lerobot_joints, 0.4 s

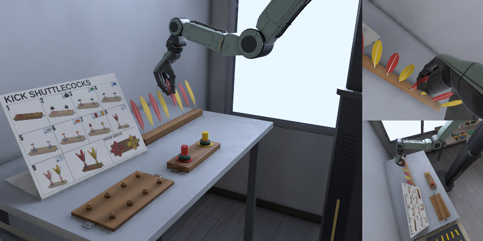R joints -19 30 73 2 -87 -9, 645 219 994, -32 -17 -93, 82 44 -36, 0, tips 20 47 149, 31 66 150, 8 65 150, -13 49 77. Torso joints 832. Base. Camera -632 945 1344, 81 -49 -31, -52 -85 1
{"j1.pos": -18.9, "j2.pos": 29.9, "j3.pos": 73.0, "j4.pos": 2.4, "j5.pos": -87.2, "j6.pos": -9.2, "grip.pos": 0, "thumb_x.pos": 19.7, "thumb_y.pos": 47.1, "thumb_z.pos": 148.9, "index_x.pos": 31.0, "index_y.pos": 65.9, "index_z.pos": 149.7, "middle_x.pos": 8.5, "middle_y.pos": 64.6, "middle_z.pos": 150.1, "ring_x.pos": -13.3, "ring_y.pos": 48.7, "ring_z.pos": 76.5, "t1.pos": 832.4, "forward.pos": 0.0, "left.pos": 0.0, "turn_left.pos": 0.0}

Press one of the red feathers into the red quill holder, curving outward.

{"j1.pos": -22.0, "j2.pos": 23.1, "j3.pos": 90.0, "j4.pos": 2.3, "j5.pos": -97.3, "j6.pos": -6.2, "grip.pos": 0, "thumb_x.pos": 19.0, "thumb_y.pos": 49.9, "thumb_z.pos": 148.3, "index_x.pos": 30.6, "index_y.pos": 65.2, "index_z.pos": 150.2, "middle_x.pos": 8.3, "middle_y.pos": 62.3, "middle_z.pos": 149.5, "ring_x.pos": -13.3, "ring_y.pos": 48.7, "ring_z.pos": 77.0, "t1.pos": 832.4, "forward.pos": 0.1, "left.pos": 0.0, "turn_left.pos": 0.0}
